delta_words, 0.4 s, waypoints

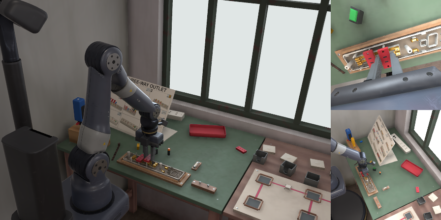R -47 823 1193, 0 100 0, 87 0 -49, 23. Base. Camera 882, 1 45 89, 100 -3 0

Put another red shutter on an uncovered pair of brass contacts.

R down 12 close 4
